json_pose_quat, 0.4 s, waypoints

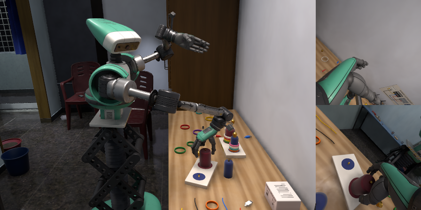R 475 -232 89, 0 1 -100, -98 -21 0, 71, tips 15 4 124, 24 90 125, 7 89 125, -10 41 66, -22 39 60. L 459 -63 611, 50 -84 -20, -80 -54 26, 96, tips 15 12 123, 21 -106 124, 4 -106 125, -13 -107 122, -28 -104 102. Base. Camera 309 -1353 742, -5 94 -33, 100 4 -4
{"right": {"position": [0.475, -0.232, 0.089], "rotation": [0.003, -0.777, 0.629, 0.003], "gripper": 0.071, "thumb": [0.015, 0.004, 0.124], "index": [0.024, 0.090, 0.125], "middle": [0.007, 0.089, 0.125], "ring": [-0.010, 0.041, 0.066], "little": [-0.022, 0.039, 0.060]}, "left": {"position": [0.459, -0.063, 0.611], "rotation": [0.383, 0.719, -0.291, 0.502], "gripper": 0.096, "thumb": [0.015, 0.012, 0.123], "index": [0.021, -0.106, 0.124], "middle": [0.004, -0.106, 0.125], "ring": [-0.013, -0.107, 0.122], "little": [-0.028, -0.104, 0.102]}, "base": [0.000, 0.000, 0.000]}

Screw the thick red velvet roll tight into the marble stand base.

{"right": {"position": [0.479, -0.234, 0.088], "rotation": [0.000, -0.778, 0.628, 0.000], "gripper": 0.065, "thumb": [0.015, 0.009, 0.124], "index": [0.023, 0.085, 0.125], "middle": [0.007, 0.084, 0.125], "ring": [-0.010, 0.041, 0.065], "little": [-0.021, 0.039, 0.060]}}
